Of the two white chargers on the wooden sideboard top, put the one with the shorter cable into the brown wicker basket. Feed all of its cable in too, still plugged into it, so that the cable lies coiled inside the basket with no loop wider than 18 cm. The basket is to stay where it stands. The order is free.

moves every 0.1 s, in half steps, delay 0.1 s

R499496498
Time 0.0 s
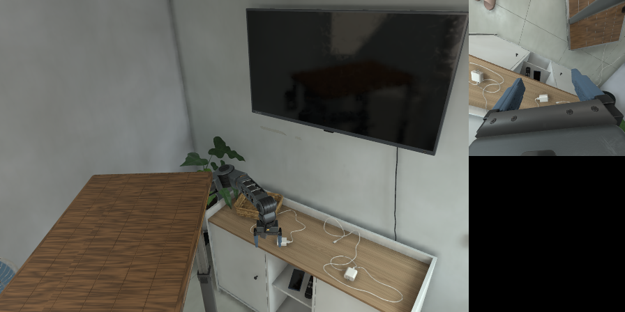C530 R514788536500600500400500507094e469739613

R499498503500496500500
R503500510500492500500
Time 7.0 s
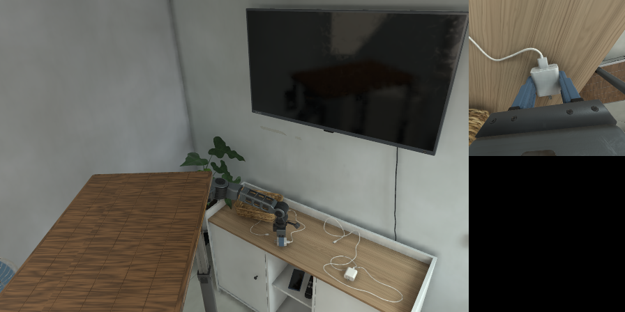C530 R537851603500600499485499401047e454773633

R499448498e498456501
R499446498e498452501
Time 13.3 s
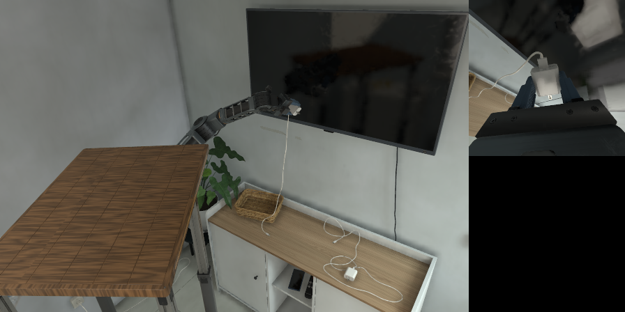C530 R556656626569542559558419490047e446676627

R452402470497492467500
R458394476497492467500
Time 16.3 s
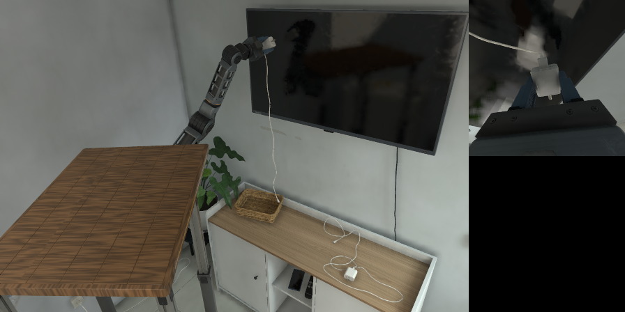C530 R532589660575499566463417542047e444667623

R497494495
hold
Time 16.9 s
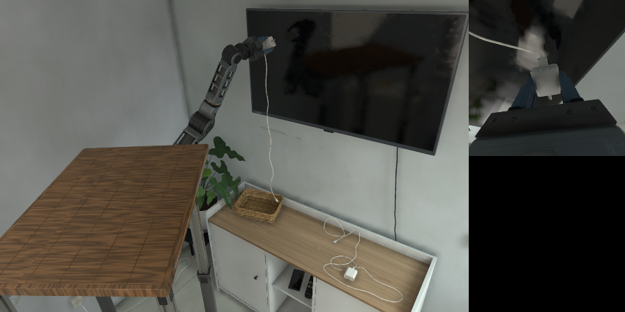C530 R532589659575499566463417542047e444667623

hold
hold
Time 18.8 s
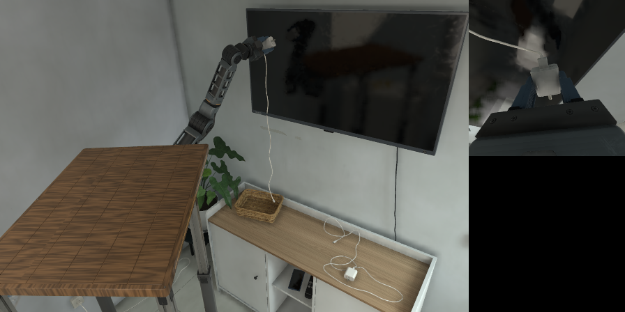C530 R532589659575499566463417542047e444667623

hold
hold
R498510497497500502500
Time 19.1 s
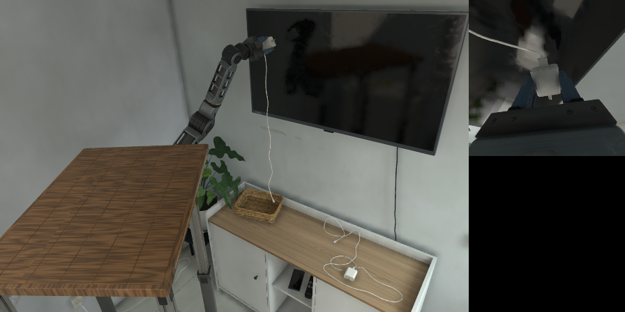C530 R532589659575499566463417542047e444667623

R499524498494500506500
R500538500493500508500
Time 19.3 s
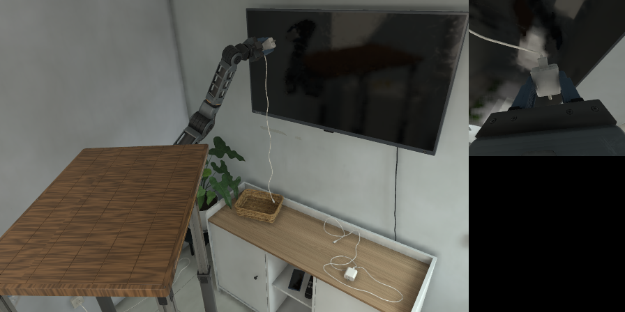C530 R532591659575502566464417543047e444668623

R502546499493500508500
R503552498492500509500
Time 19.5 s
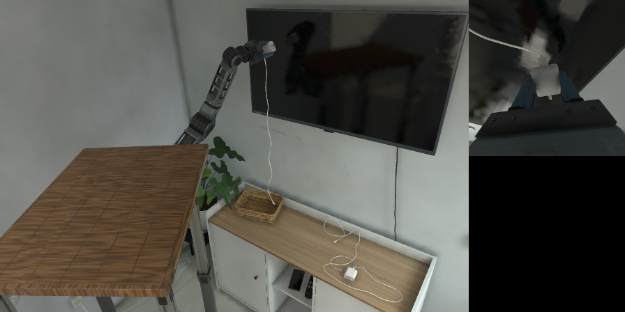C530 R533595660575506566467417545047e444669624

R505552497492500509500
R506550499492500509500
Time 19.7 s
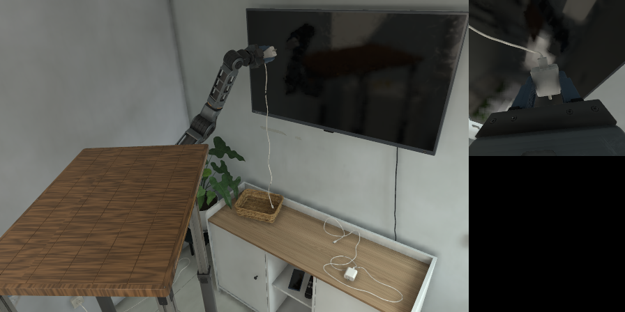C530 R533601660575510565470418548047e445673626

R500550496492500509500e510528513
R469546479494500513500e500530521
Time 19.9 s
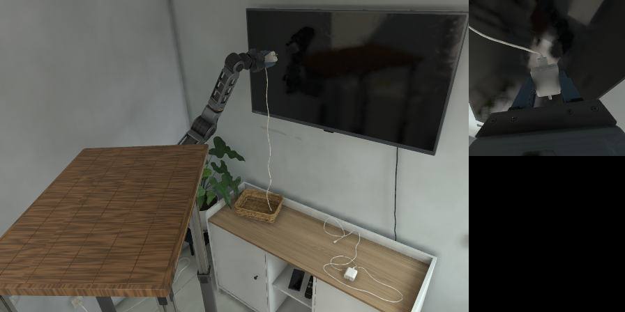C530 R534607660574515565472418550047e446675628

R438540462496502514500e477522539
R422534457497502515500e457512546
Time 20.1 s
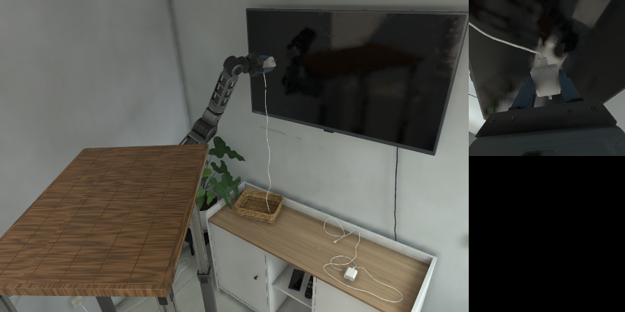C530 R530613657574520565477418552047e446679630

R419536464497502518500e459510540
R425538474497504518500e460508535
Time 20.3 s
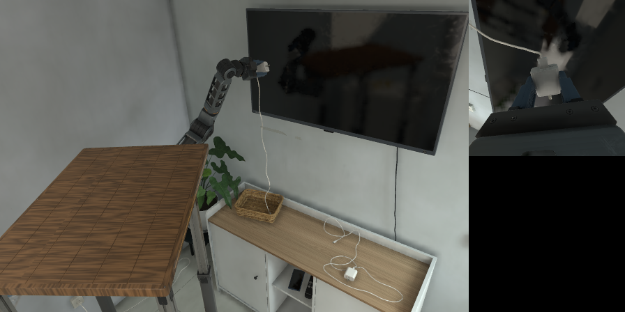C530 R522617653573524564482417552047e441681635

R431538485497504515500e450506538
R440538496497502515500e453506534
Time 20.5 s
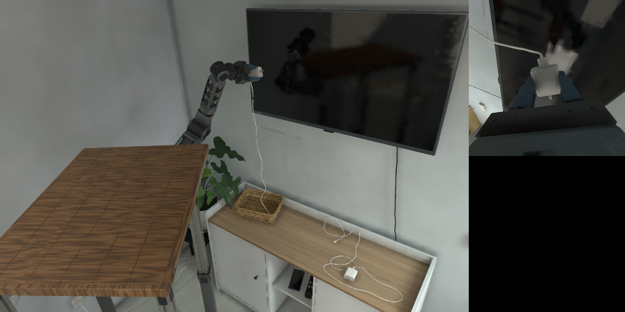C530 R514622651572529563488416553047e437682639

R451538508497502515500e452504533
R470538520497504515500e453502530
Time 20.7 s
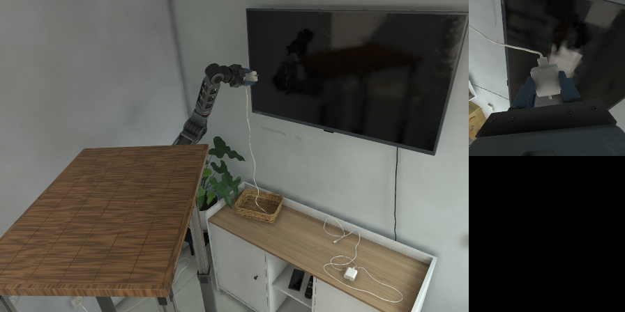C530 R508626651571534562493416554047e432683643

R484538532497504515500
R500540544497504515500
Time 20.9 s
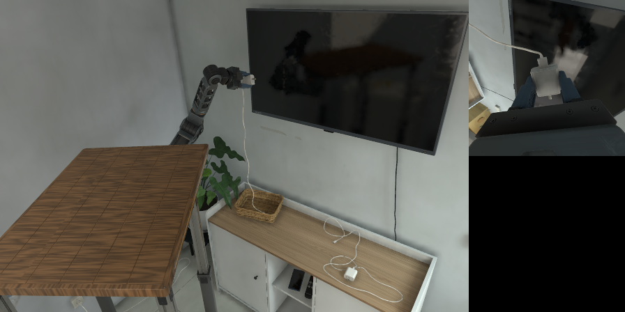C530 R506631654570538561498416555047e427684647

R515540554497504515500
R527538558496504514500
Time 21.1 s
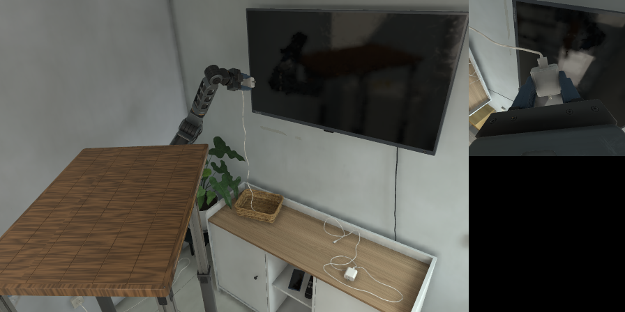C530 R506636660568543559504417556047e425686648

R534538559496502514500
R540538557495502512500
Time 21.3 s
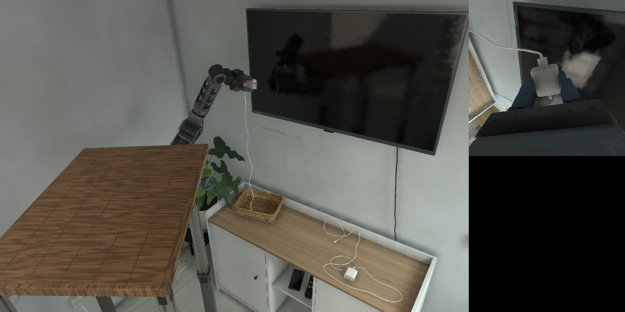C530 R510640666566548558509419557047e425687649

R543536554494502510500
R539536547494502510500
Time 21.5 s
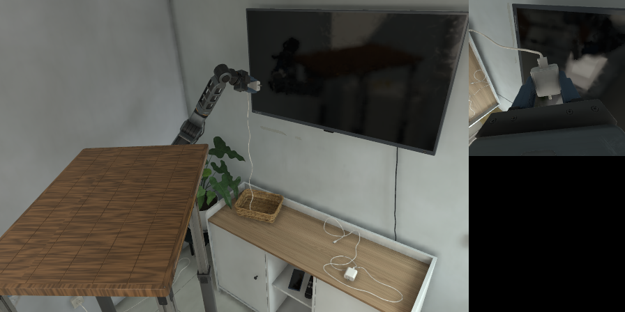C530 R515645673564552556513420559047e426688649

R533536536495502512500
R526536524495502512500
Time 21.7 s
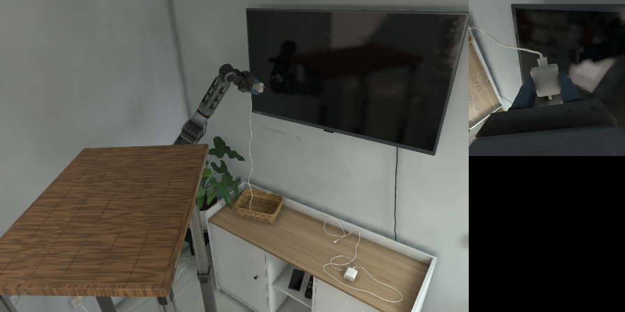C530 R519649678563556554517422561047e428688648

R518536515495502512500
R513536502493502511500
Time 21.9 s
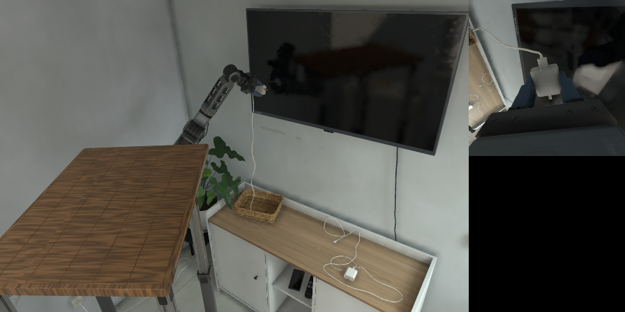C530 R522654681560560553521425562047e430688647

R510538494493502511500
R508536486494502510500
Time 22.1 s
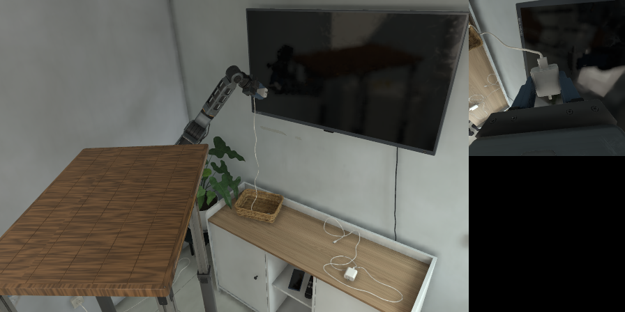C530 R523658681558564550525427564047e431689646

R507538484495502512500e517516497
R510536481494502513500
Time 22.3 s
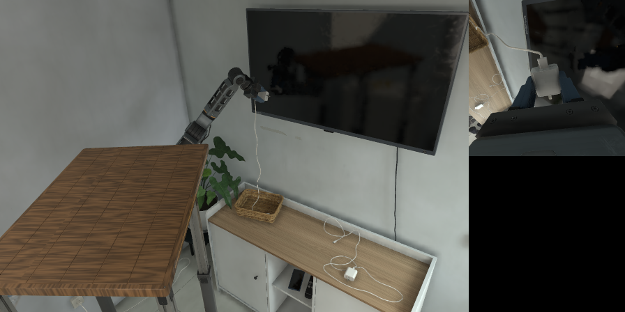C530 R524662680556567549528430565047e432690646

R513538479493502511500
R515538478493504511500
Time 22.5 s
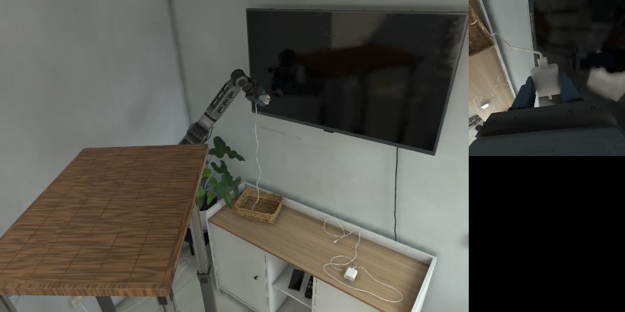C530 R526667678553571546532433567047e434692646

R518536480493504511500
R520536479493502511500
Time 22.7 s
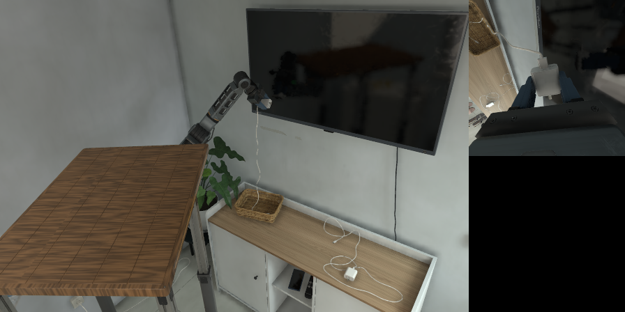C530 R528672676550575544536436568047e436693645

R519538477494502513500
R517538474494504510500
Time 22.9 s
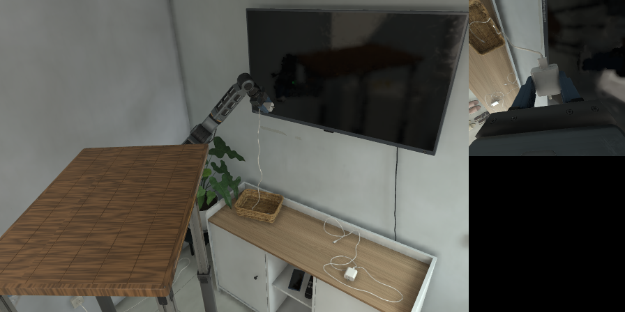C530 R530676674547578541539440570047e438694643

R513536467494506510500e507504496
R506540455500514516500e495502503
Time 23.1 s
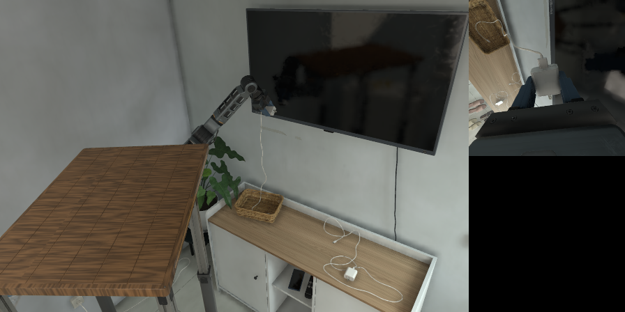C530 R532681671545581539543443570047e441695642

R496540442505524520500e487500510
R488542428506532522500e475494517
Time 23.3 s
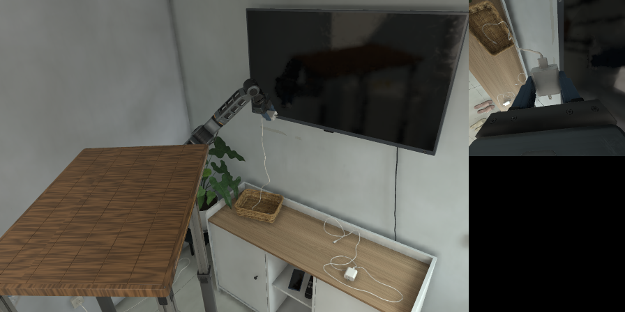C530 R533686666542583537551445567047e440695643

R481544421504532523500e468482516
R476544415504534523500e467480515
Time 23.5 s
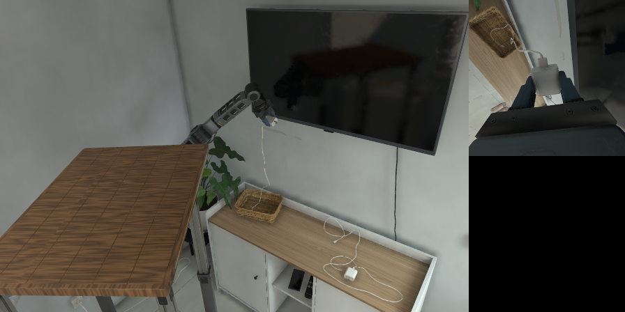C530 R531691659539586534563449558047e438695644

R469542411503534521500e466478513
R465542412502534520500e470484513
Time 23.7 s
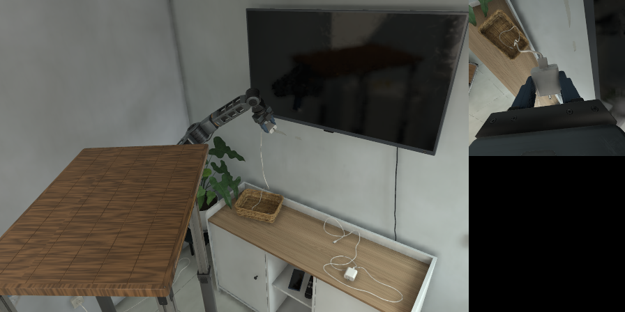C530 R529696650535588531574453549047e434693646

R462542418502534520500e476486510
R459540426502536520500e476486510
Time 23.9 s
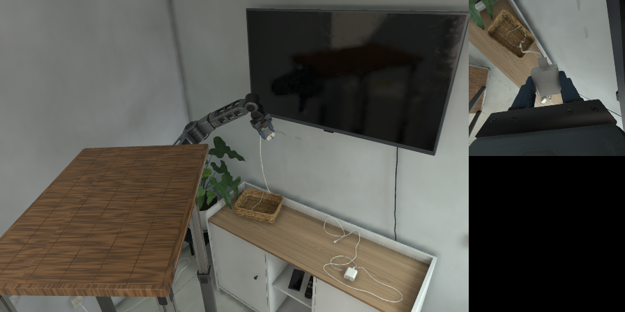C530 R525701641532590528582458539047e431691647

R458538436502534520500
R465530456500528516500
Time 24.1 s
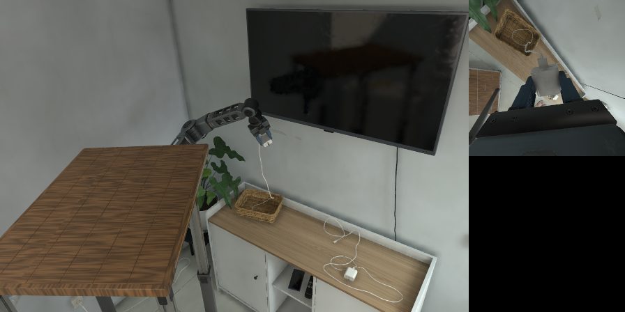C530 R521706634529592525589464527047e428689648

R475522473500522512500
R486510487500512507500
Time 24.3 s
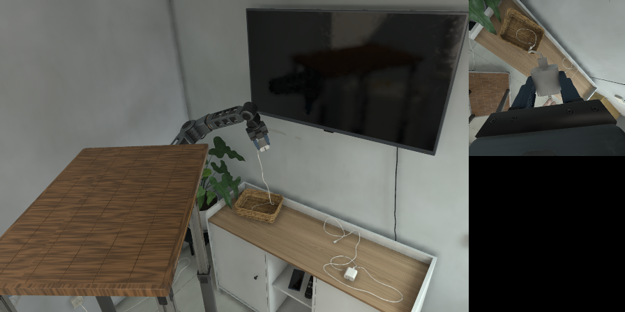C530 R518710630526594523593470518047e427690649

R494500494
hold
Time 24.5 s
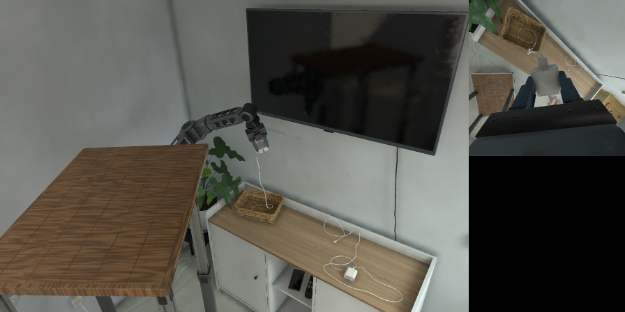C530 R517711629525594522595472515047e426691650

hold
hold
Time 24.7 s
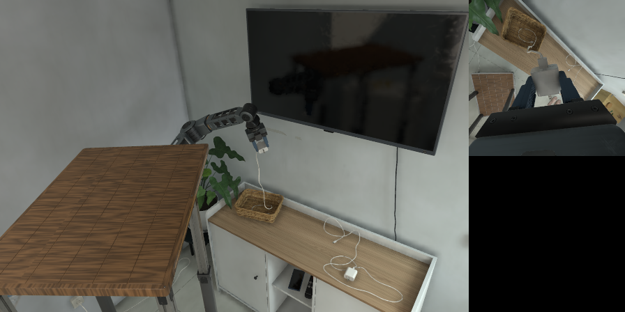C530 R517711629525594522595472515047e427691650

hold
hold
